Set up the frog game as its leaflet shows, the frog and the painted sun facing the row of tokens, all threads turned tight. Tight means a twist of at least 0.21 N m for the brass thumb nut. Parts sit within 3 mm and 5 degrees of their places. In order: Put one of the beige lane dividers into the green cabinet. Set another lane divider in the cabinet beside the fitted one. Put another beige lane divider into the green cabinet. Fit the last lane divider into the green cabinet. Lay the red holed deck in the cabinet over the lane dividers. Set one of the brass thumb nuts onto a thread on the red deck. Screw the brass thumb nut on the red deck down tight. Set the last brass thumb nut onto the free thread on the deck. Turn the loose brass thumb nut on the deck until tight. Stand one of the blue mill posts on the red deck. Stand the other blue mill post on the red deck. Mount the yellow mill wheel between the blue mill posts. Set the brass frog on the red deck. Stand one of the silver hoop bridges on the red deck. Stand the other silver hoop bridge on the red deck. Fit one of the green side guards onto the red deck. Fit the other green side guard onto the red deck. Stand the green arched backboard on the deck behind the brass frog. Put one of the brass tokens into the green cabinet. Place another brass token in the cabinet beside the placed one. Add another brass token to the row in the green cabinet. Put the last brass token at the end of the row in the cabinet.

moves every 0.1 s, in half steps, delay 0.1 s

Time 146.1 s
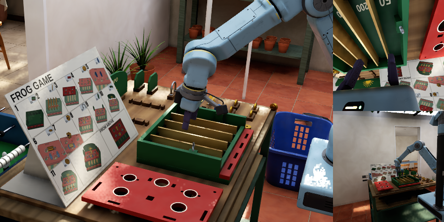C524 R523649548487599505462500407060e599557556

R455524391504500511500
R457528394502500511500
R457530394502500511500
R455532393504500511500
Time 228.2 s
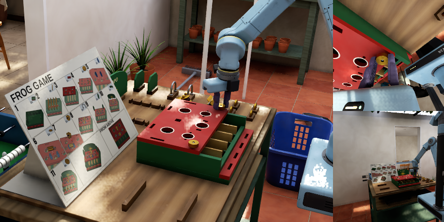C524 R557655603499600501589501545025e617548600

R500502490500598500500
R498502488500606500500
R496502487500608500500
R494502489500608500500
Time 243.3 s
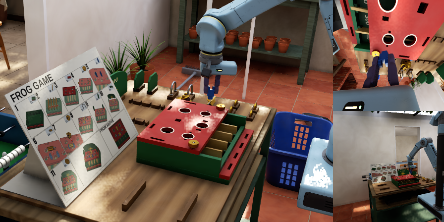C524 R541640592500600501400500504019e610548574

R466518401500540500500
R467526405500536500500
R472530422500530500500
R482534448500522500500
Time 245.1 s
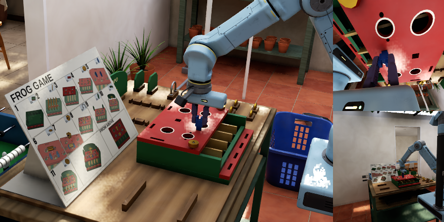C524 R532652566499600500408499539019e600555558

R500518500
R500512498
R500504500
hold
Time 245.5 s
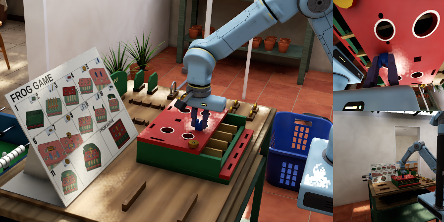C524 R532655565500600499408500539019e599556558

hold
hold
R500502500500500500510
R500502500500500500509
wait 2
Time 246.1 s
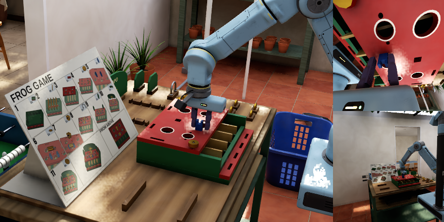C524 R532655565500600499408500539028e598557558

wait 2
R498484500
R496468501
R495452503
R496446510
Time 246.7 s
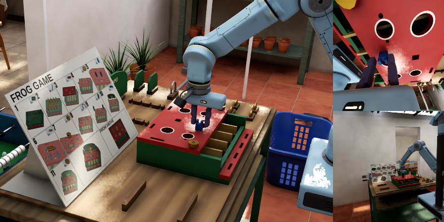C524 R532651566500600499408500539028e600556559

R492450537
R484462572500500500496
R480486596
R479506604500498500500
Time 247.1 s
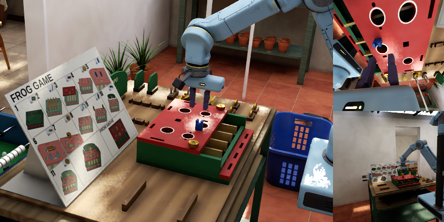C524 R530641574500600499408500539028e602553563

R478516608
R478520610502498500500
R479522606502498500500
R477526604500498500500
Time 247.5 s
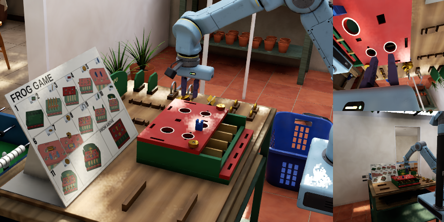C524 R525644597500600500407500538024e595557572

R479536602500498500500
R480548598
R482558582502498500500
R487564567
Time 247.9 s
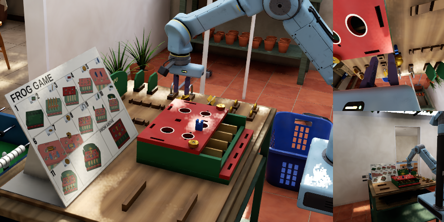C524 R520651619500600500407500537024e585566584

R493556541
R497540520
R497520504
hold
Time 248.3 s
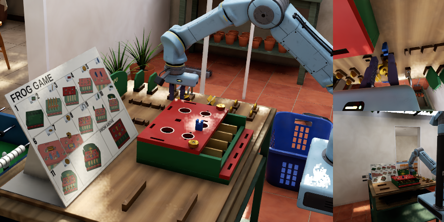C524 R518663629500600500407500536024e579573591

hold
hold
hold
R502512498
R504526499
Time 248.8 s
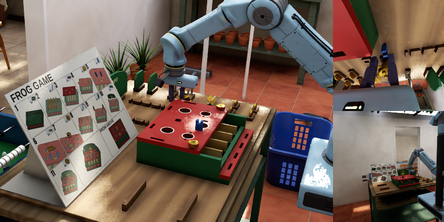C524 R518664629500600500407500536024e578574591

R504530499
R502526500498500502500
R502522500
R502520500
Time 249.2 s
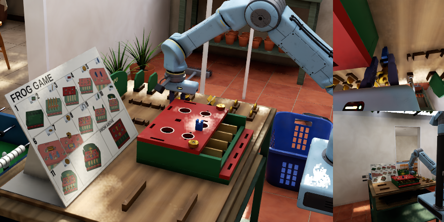C524 R519669629499600500407500536024e577575592

R502512498
R502504498
hold
hold
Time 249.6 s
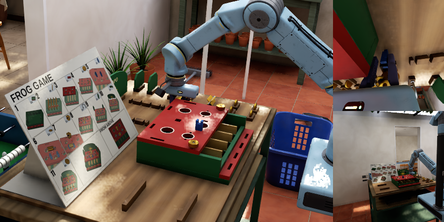C524 R519672629499600499407500536024e576576592

R500498500500500500476
hold
R500500500
hold
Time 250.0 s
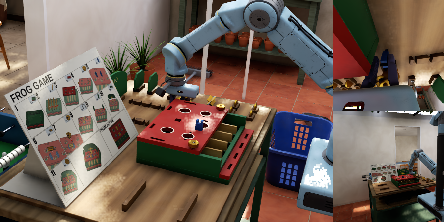C524 R519672629499600499407500536022e577576592

hold
hold
hold
hold
R500482500
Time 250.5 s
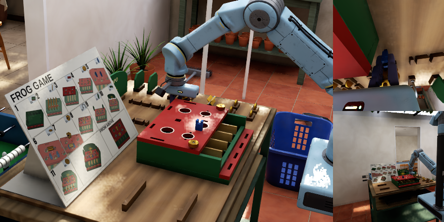C524 R519672629499600499407500536011e577576592

R500460500
R500434500
R500418498500498500500
R505404485500486500500
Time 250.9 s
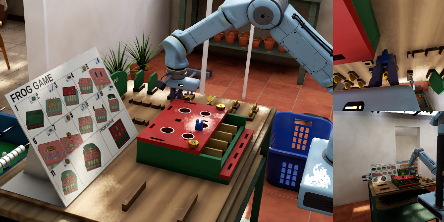C524 R519666629499600499407499536011e579573591

R511406467500472500500
R521432449500458498500
R527464437500446498500
R527486434500440500500
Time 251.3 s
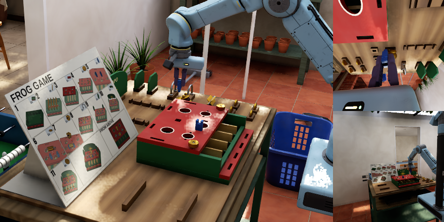C524 R522645622499600500401500517011e588563587

R527496432500440500500
R528500428500438500500
R528500430500440500500
R527500432500440500500
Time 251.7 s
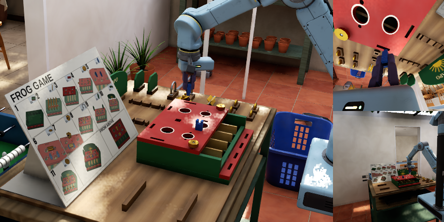C524 R528644607500600500404499472011e597556583

R527500432500438500500
R527500432500440500500
R529502432500440500500
R527508434500442500500
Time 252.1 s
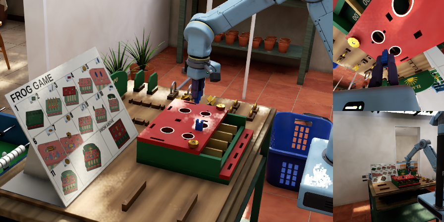C524 R534644592499600500427500432011e604551580

R525516437500446500500
R518522454500462500500
R510524475500480500500
R504516490500492500500
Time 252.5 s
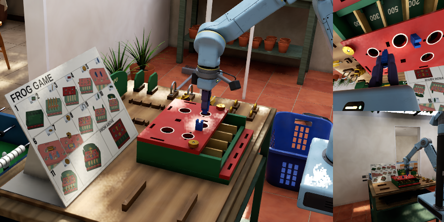C524 R540647580499600500458500409011e607550577

hold
R500500500500500500500
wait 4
R500506500
R500512500498500498500
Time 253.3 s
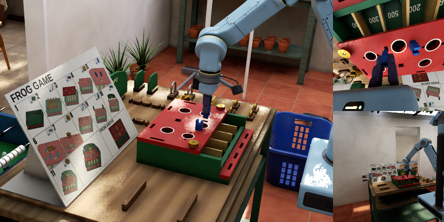C524 R540649578499600500461500408011e606550577

R500512500
R500510502500500500500
R500510500
R500512500
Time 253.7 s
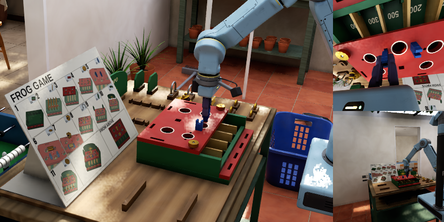C524 R540651578500600500461500408011e605551577

R500512500
R500512500
R500508500
hold
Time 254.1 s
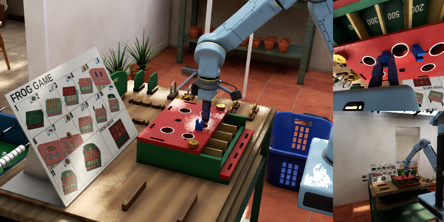C524 R540654578500600500461500408011e603552577

hold
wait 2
R500502500500500500510
R500502500500500500509
hold
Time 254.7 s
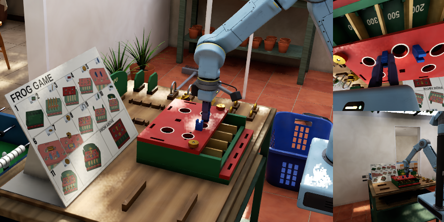C524 R540654578500600500461500408011e603552577

hold
hold
hold
R498484498
R498466498
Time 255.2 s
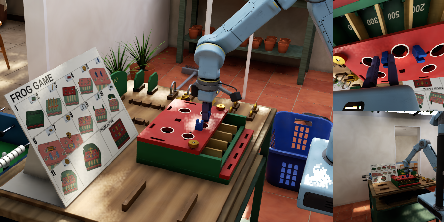C524 R540654578500600500461500408020e603552577

R500450502500498500500
R502446512500492500514
R511462546500474500500
R519484582500454500500
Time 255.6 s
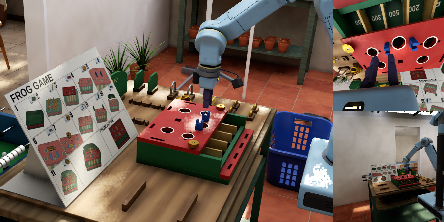C524 R540645579500600500464500407023e608549577

R522508601500444500500
R525524605500440500500
R525532605500440500500
R525532607500440500500
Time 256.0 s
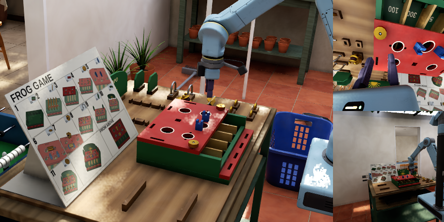C524 R545646602500600500508500400034e611548587

R523530605500442500500
R525530607500440500500
R525530607500440502500
R525530605500440502500
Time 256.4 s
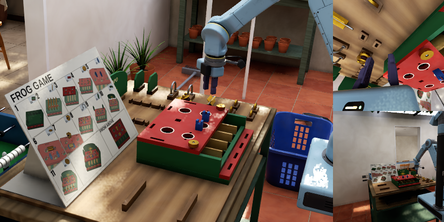C524 R550652623500600500545500411034e610551600

R525532605502440500500
R523532605502440500500
R523536597500444500500
R520542586500452500500
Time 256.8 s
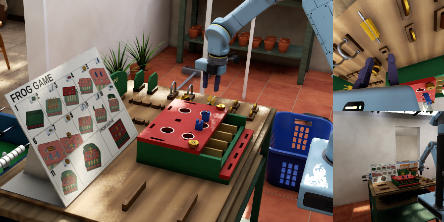C524 R555660649500600501583501444034e611557615

R511544555500470500500
R506540525500484502500
R501522508
R502506502502498500500
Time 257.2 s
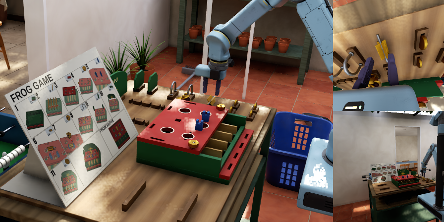C524 R558669659499600500592501461034e611563627

hold
hold
hold
R498512498
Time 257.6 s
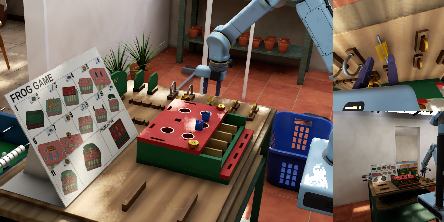C524 R558669659499600501592501462034e610564627

R496526497
R498530500
R500528500
R500522500
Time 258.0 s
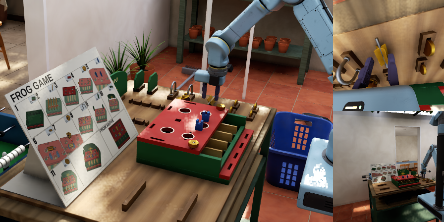C524 R557673659500600501592501462034e609566628

R498518502
R498510502
hold
R498500500500500500466
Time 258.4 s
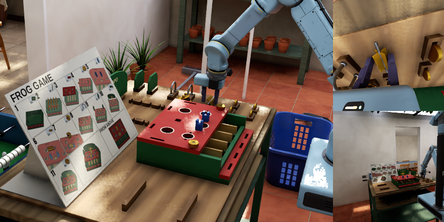C524 R557677659500600501592501462034e607568630

hold
hold
hold
hold
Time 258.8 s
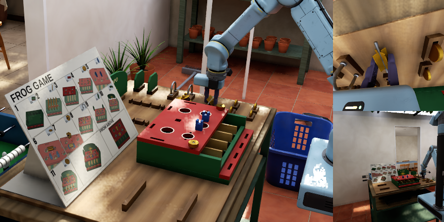C524 R557677659500600501592501462022e607568630

hold
hold
hold
R500480498
R499458494502500500500
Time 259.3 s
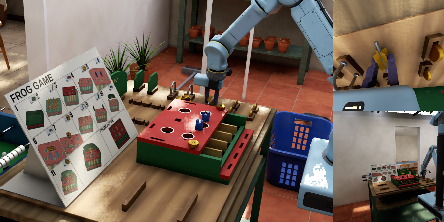C524 R557677659500600501592501462022e607568630

R495438469505500507500
R491432442506500515500
R488434415507500519500
R484446398508500524500
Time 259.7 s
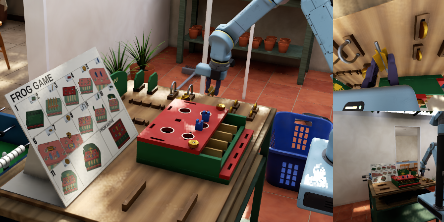C524 R556663650492600505592509462022e612559622

R483454394510500526500
R485454394510500526500
R483456392510500526500
R483462394510500524500
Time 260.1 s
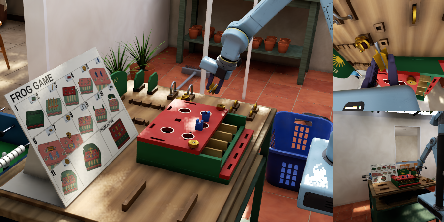C524 R553654630475596511589527463022e620548604

R486472411509500520500
R490482427505500517500
R490486436506500515500e516490454
R491488442506500513500e511494459
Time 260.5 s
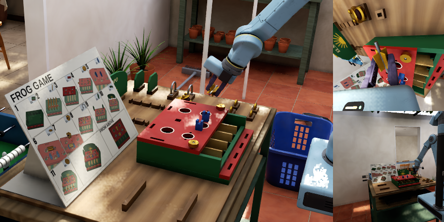C524 R550647610460590516583543465022e625543588

R492492452504500511500e504496462
R493496458504502511500e502496464
R494496461505502509500
R495496459503500509500
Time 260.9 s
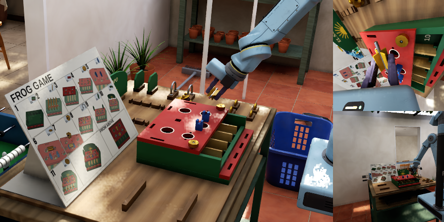C524 R548646597452585520579552467022e627542579

R495496459503500509500
R495496459504500511500e505500472
R493494454504500511500
R490494450504500513500
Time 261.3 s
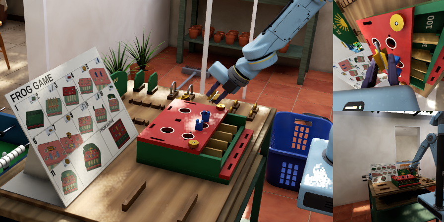C524 R547645588446581522575558469022e628542572

R490494448504500513500
R488498449504500511500
R479508444506502513500
R465520442508500515500
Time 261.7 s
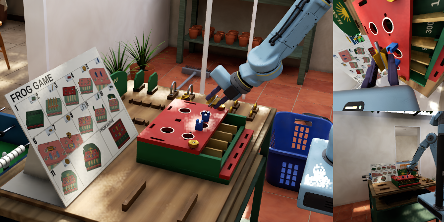C524 R545644577439575525569566471022e628542569

R463526466504500511500
R470526497
R484518510
R495506503
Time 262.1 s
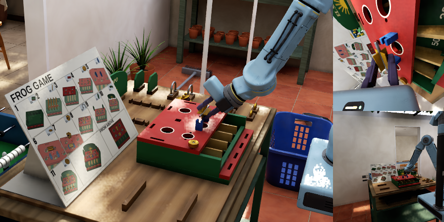C524 R538649572434571527565571472022e617546565

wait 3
R500500500
hold
hold
R500506500
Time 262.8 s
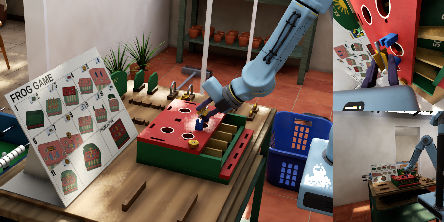C524 R538650572434571527565571472022e616546565

R500512500
R500514500502502498500
R500510500
R500512500500496500500
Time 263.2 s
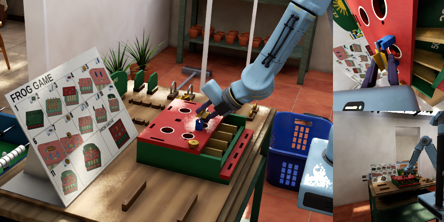C524 R538652572435571528565571472022e614547564

R502516500500492500500
hold
hold
R500500500
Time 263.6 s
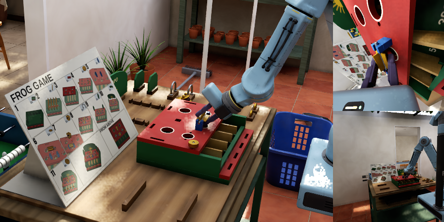C524 R538654572434571526566571475022e612548565

hold
hold
hold
R500500500500500500510
R500500500500500500509
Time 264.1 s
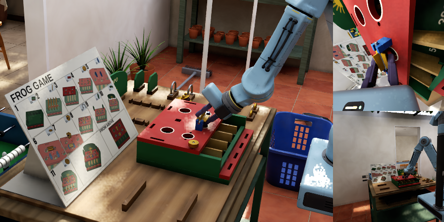C524 R538654572434571526566571475022e612548565

hold
hold
hold
R502502498
hold
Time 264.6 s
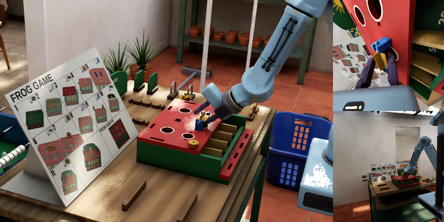C524 R538654572434571526566571475031e612548565

R502502500
hold
hold
hold
R511488494
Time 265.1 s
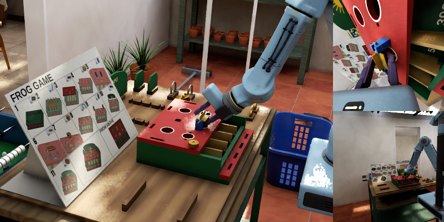C524 R538655572434571526566571475031e612548565

R524472490
R536456492500498498500
R535452496501496496500
R523468498e549484496
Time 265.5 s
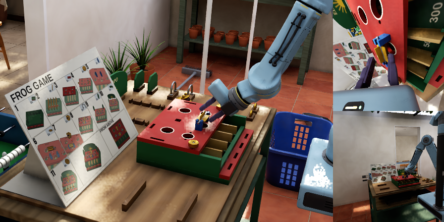C524 R543649570434571525567570475031e620545566

Re519496483
hold
R500500500502500500500e503502484
Re503502480
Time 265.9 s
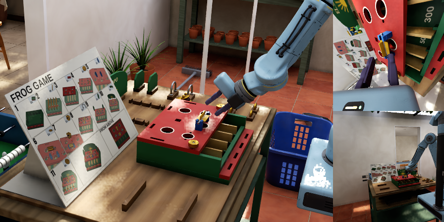C524 R546645570435572524568570476031e626543564

Re503502480
hold
Re503502482
R500500502e504502478
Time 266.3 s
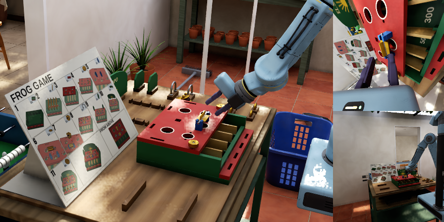C524 R546645570435572525568570477031e627543561

Re504502478
Re503502480
Re503502480
Re503504482
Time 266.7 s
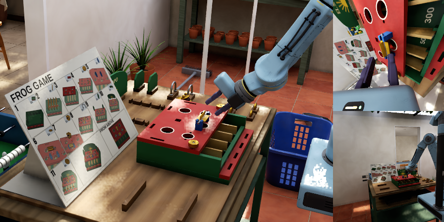C524 R546645570435572525568570477031e628543556

R499496516503492492530
R495490552512476478500
R491490580517466468500
R486500583518462466500
